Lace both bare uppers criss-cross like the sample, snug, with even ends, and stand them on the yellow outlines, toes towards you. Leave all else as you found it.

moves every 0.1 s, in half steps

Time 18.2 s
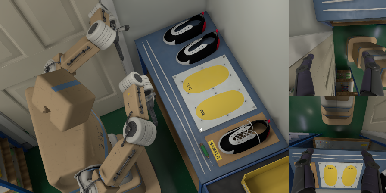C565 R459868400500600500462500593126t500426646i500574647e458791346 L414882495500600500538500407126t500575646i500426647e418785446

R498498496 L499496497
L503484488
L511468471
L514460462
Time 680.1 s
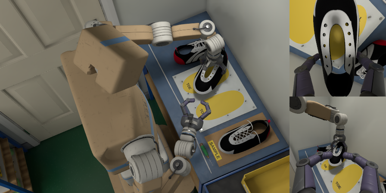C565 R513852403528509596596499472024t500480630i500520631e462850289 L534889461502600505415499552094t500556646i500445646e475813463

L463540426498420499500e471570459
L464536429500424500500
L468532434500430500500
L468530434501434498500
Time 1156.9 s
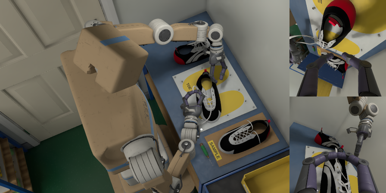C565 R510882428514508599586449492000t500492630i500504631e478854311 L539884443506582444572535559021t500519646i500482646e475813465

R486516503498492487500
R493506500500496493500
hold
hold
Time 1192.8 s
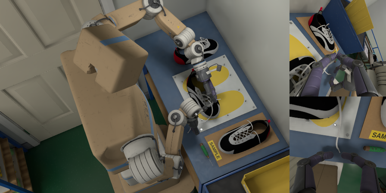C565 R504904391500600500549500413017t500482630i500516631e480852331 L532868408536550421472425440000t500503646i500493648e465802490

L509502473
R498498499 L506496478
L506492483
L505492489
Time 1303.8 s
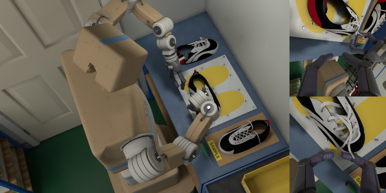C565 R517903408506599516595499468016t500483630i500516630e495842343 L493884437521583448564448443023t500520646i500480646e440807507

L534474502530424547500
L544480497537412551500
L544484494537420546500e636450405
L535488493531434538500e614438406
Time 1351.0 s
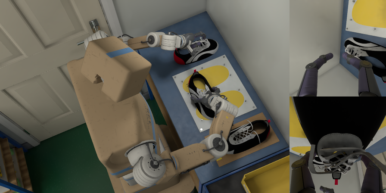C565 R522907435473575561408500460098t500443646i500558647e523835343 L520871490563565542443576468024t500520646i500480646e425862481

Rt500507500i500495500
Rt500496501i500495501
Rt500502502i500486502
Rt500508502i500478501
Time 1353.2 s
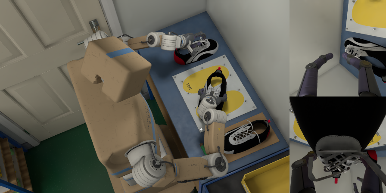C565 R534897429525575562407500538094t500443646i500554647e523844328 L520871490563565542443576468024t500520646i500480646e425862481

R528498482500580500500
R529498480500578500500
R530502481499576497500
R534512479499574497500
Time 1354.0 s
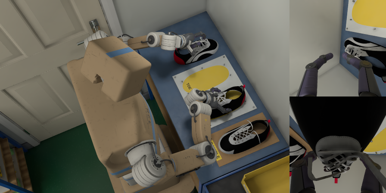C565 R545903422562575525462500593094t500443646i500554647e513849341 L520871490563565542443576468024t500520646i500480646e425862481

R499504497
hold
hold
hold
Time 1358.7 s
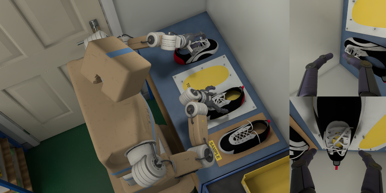C565 R539895421561574526462500592115t500434646i500565647e511851339 L520871490563565542443576468024t500520646i500480646e425862481

hold
hold
R498492499 L499492497e502496501
R498480499e497486501 L499480497e501482503
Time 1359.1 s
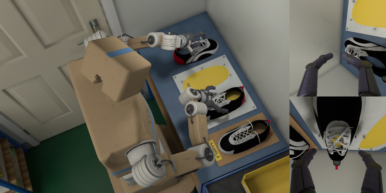C565 R540895421562574525462500593115t500434646i500565647e512851339 L520871490563565542443576468024t500520646i500480646e425861481

R498464499e497468501 L499464497e499464506
R499452497e498458499 L497448498e501454503
R499444497e497456501 L497442498e504456498
R498446496e497458501 L499446497e505456499
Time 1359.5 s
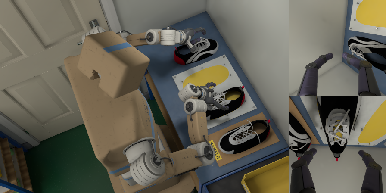C565 R540885421562574525462500593115t500434646i500565647e511844339 L520861490563565542443576468024t500520646i500480646e425854481

R498452496e499456502 L499452497e502454504
R499460497e500456500 L499460497e500452507
R499470497e500456500 L499470497e494450513
L499486497e495470511
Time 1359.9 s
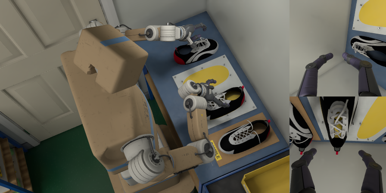C565 R539878421562574525462500593115t500434646i500565647e511835339 L520854490563565542443576468024t500520646i500480646e424844483

hold
R499498497
hold
hold
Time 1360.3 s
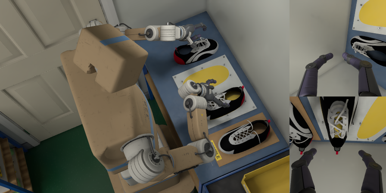C565 R539878421562574525462500593115t500434646i500565647e511834339 L520854490563565542443576468024t500520646i500480646e424842484

R494490482501490498500 L495516497492496483500t500509500i500492500
R489484468504482498500 L493540496482492468500t500521500i500480500
R483478452506472494500 L491554499470486468500t500531500i500469500e449470546
R479472443505466491500 L493550503462480477500t500537500i500463500e462530467
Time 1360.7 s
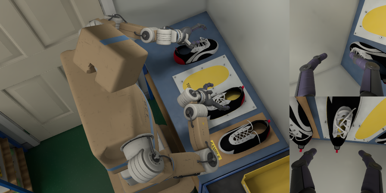C565 R537875415560571536449499586115t500434646i500565647e513835330 L520862490571560537459578453071t500545647i500458647e417836494

R478468433505460491500 L497546498457474490500t500525500i500472500e481566416
R477468430507458493500 L497536501458470500500t500514499
R479470435507460493500 L499530506459468510500
R481474444507466493500e551428416 L498526511462468516500
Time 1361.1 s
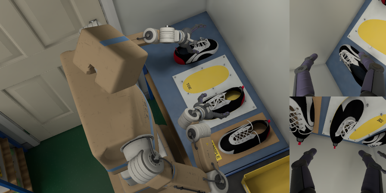C565 R532869402551566555427500569115t500434646i500565647e520830308 L519870491562571532471559425113t500565646i500436647e417849474

R484482457504474493500e542434439 L498522511463466522500
R492488471502484497500e521458461 L498518511464466525500
R494496487e504486482 L496516510468466525500
Re501494494 L495516511470466526500
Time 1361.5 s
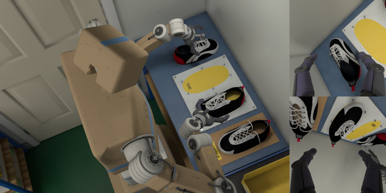C565 R530867397547564560421500561115t500434646i500565647e525821299 L519876493541588525483534407113t500566646i500436647e433850459

L493516515472466527500
R497498501 L492516514472464530500
L490516513475462529500
L487518513475462529500
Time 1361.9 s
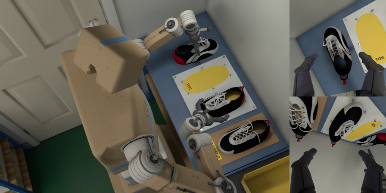C565 R530867397547564560421500561115t500434646i500565647e525821299 L517881495517598514504513401113t500566646i500436647e446844462

L485520517475460529500
L481522519477456530500
L481520519482462526500
L483516516485468521500
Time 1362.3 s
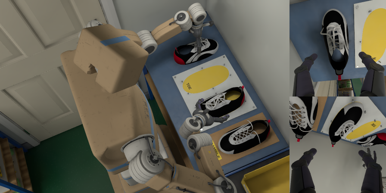C565 R530867398547564560421500561115t500434646i500565647e525821299 L513885498496600501527502404113t500566646i500436647e455836467

L488508509490480513500
hold
L497498498
hold
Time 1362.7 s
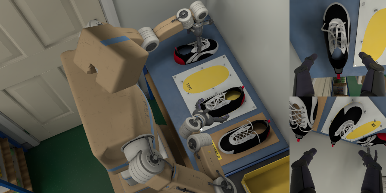C565 R530867398547564560421500561115t500434646i500565647e525821299 L512887499490599496536500407113t500566646i500436647e457833469

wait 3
R498500499
hold
R497500498
hold
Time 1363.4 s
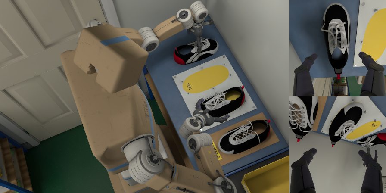C565 R530867398547564560421500561115t500434646i500565647e525821299 L512887499490599496536500407113t500566646i500436647e457833469

hold
L496526500
L493554500
L491568499
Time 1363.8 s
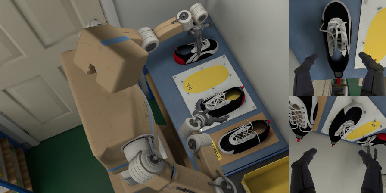C565 R530867397547564560421500561115t500434646i500565647e525821299 L512892499490599496536500407113t500566646i500436647e457833469

L494564499
L497558498
L498550499
L498534499
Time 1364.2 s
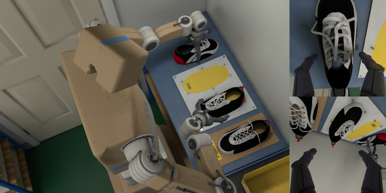C565 R530867397547564560421500561115t500434646i500565647e525821299 L511905499490599496536500407113t500566646i500436647e458832470

L498516499
L497504498
hold
L497496498500500500500
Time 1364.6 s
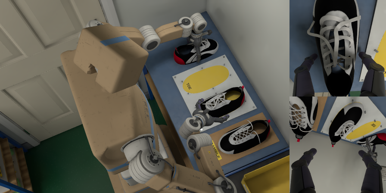C565 R530867397547564560421500561115t500434646i500565647e525821299 L511908499490599496536500407113t500566646i500436647e459831470

Lt500493500i500504499
Lt500487500i500511499
Lt500488500i500511500
Lt500492500i500505500
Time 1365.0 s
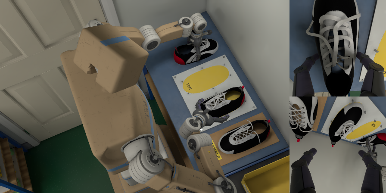C565 R530867398547564560421500561115t500434646i500565647e525821299 L511908499490599496536500407097t500556646i500443646e459831470

Lt500503501i500505501
Lt500498501i500514501
Lt500492502i500523501
Lt500488501
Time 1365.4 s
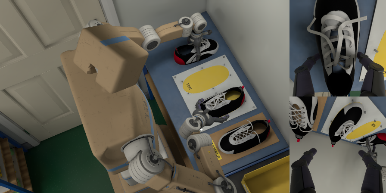C565 R530867398547564560421500561115t500434646i500565647e525821299 L511908499490599496536500407096t500558647i500446647e459831470

L497498498t500483500i500522499
Lt500482500
hold
Lt500484500
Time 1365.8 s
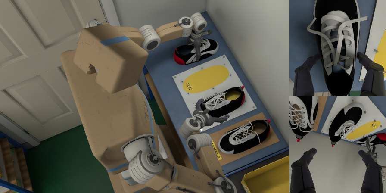C565 R530867397547564560421500561115t500434646i500565647e525821299 L511908499490599496536500407094t500557646i500446647e459831471

hold
hold
hold
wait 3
L497472498
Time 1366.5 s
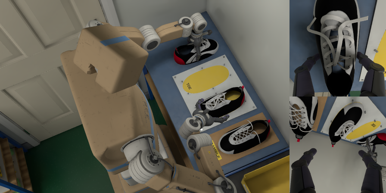C565 R530867397547564560421500561115t500434646i500565647e525821299 L511908499490599496536500407094t500557646i500446647e459831471

L497448498500504500500
L496446488500528500500
L495456481500556500500
L495470474500574500500
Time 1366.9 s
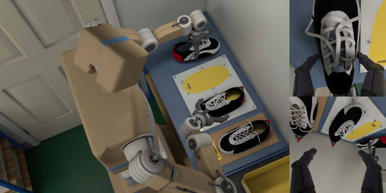C565 R530867398547564560421500561115t500434646i500565647e525821299 L511899498490599498517500401094t500557646i500446647e456835468

L498478473500580500500
L501488475499580502500
L505494477499578502500
L507496476500578500500
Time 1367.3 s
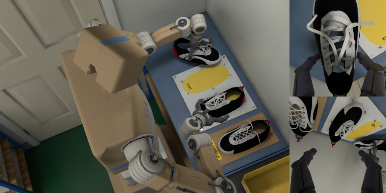C565 R530867397547564560421500561115t500434646i500565647e525821299 L512897493490599504461500408094t500557646i500446647e454837466

L507496476500576500500
L510496476500576500500
L512496472500578500500e512492500
L516498470498578499500e513490501
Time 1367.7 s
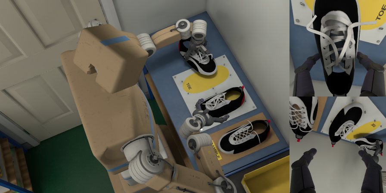C565 R530867397547564560421500561115t500434646i500565647e525821299 L514896488494599510418501443094t500557646i500446647e454838465

L519498469497576501500
L520496468499578502500
L519494465500576500500
L520496463498576499500
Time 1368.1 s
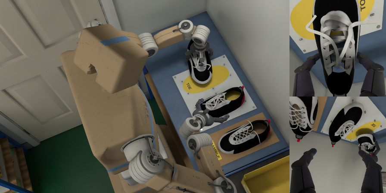C565 R530867397547564560421500561115t500434646i500565647e525821299 L519896481499599511400500496094t500557646i500446647e456836464

L521496461498576499500
L522496460500576500500
L523498455500576500500
L523500451500578500500
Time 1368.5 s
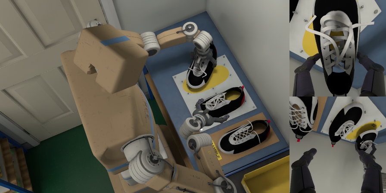C565 R530867397547564560421500561115t500434646i500565647e525821299 L524897473505599509413500549094t500557646i500446647e460834464

L524500449498578499500
L522504453498574499500
L516510458498564499500
L510518469500546500500
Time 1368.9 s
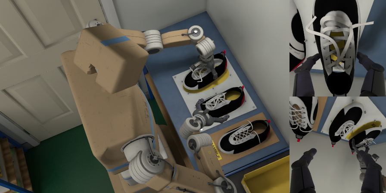C565 R530867397547564560421500561115t500434646i500565647e525821299 L529899463509599505450500586094t500557646i500446647e464830464

L505522480500528500500
L502518489498514499500
L499508495498506499500
L498500499
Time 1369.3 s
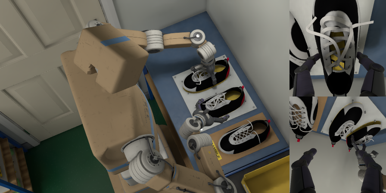C565 R530867397547564560421500561115t500434646i500565647e525821299 L530903460510599504462500593094t500557646i500446647e465828464

hold
hold
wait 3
L495496501
hold
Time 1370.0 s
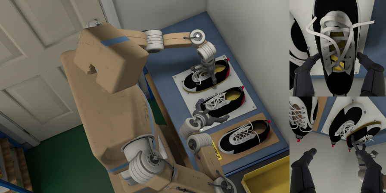C565 R530867397547564560421500561115t500434646i500565647e525821299 L530903460510599503462501592094t500557646i500446647e465828464

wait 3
L496498500
L496502500
L497506501
L497508501
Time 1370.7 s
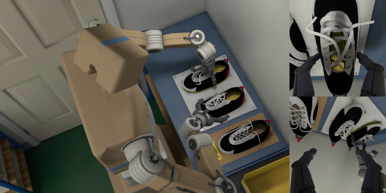C565 R530867397547564560421500561115t500434646i500565647e525821299 L530904460510599503462500592094t500557646i500446647e465829464

L498508499
L497508498501500498500
L497508498
L496508500
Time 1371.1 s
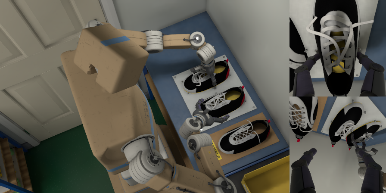C565 R530867397547564560421500561115t500434646i500565647e525821299 L530906460510599504462500592094t500557646i500446647e464829463

L497508501
L496496500
hold
hold
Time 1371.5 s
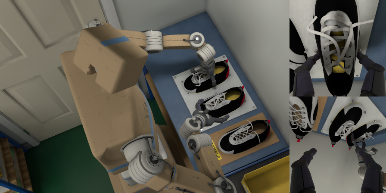C565 R530867397547564560421500561115t500434646i500565647e525821299 L530907460510599504462500592094t500557646i500446646e464829463

hold
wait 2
Lt500490501i500515500
L497496501t500498500i500503500
Lt500502500i500498500
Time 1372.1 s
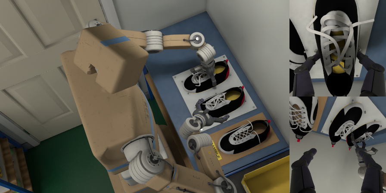C565 R530867397547564560421500561115t500434646i500565647e525821299 L530906460510599504462500592096t500558646i500445646e464829463

Lt500504500i500497500
Lt500506500i500494500
Lt500509500i500490500
Lt500505500i500492500
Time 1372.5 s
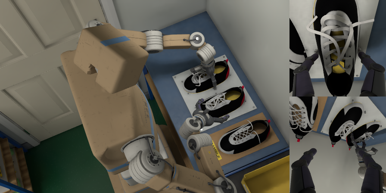C565 R530867397547564560421500561115t500434646i500565647e525821299 L530906460510599504462500592109t500564646i500439646e464829464

Li500496500
Lt500499500
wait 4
L496494500
L496484500
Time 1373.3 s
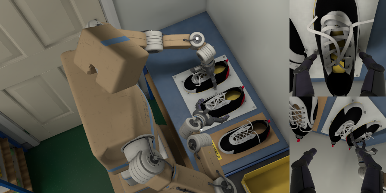C565 R530867397547564560421500561115t500434646i500565647e525821299 L530906460510599504462500592114t500566646i500435646e464829464

L496458500
L498438499
L498436499
L497450498
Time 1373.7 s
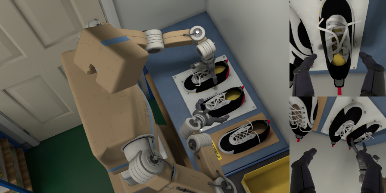C565 R530867397547564560421500561115t500434646i500565647e525821299 L530895460511599504462500592114t500566646i500435646e465828464

L497472498
hold
hold
hold
R496494500 L497490501
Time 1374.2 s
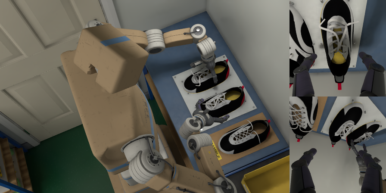C565 R530867397547564560421500561115t500434646i500565647e525821299 L530894460510599504462500592114t500566646i500435646e466827463

R496480500e484502492 L497478501e507472504
R498464499e474496489 L496462500e506452506
R498448499e471486489 L496448500e507440507
R498444499e477482495 L494444499e509442505
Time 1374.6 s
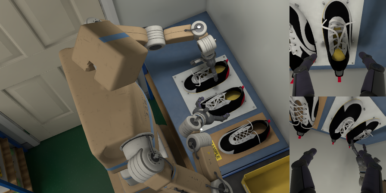C565 R530861397547564560421500561115t500434646i500565647e521820297 L530887460510599504462500592114t500566646i500435646e467820464

R497444501e480478497 L496442500e510442504
R497454501e485472498 L496452500e505448503
R497456501e488470497 L496456500e505450503
R497452501e487472499 L497452501e505448503
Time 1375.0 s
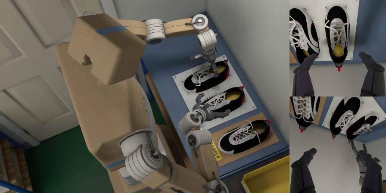C565 R530850397547564560421500561115t500434646i500565647e518815297 L530877460510599504462500592114t500566646i500435646e467809465

R496456500e485474498 L496454500e505448503
R497460501e486472496 L496458500e505448503
R498468499e487468494 L496466500e502450504
Re487482494 Le502466504
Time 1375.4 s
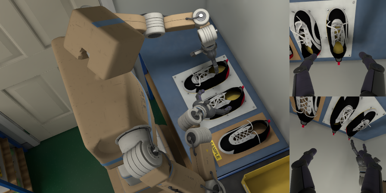C565 R530842397547564560421500561115t500434646i500565647e515809296 L530869460510599504462500592114t500566646i500435646e468800465

hold
hold
hold
hold
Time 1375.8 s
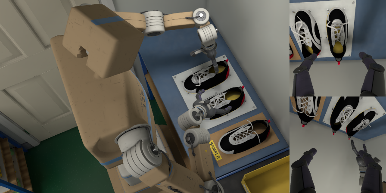C565 R530842397547564560421500561115t500434646i500565647e514808295 L530869460510599504462500592114t500566646i500435646e468798466

hold
hold
hold
hold
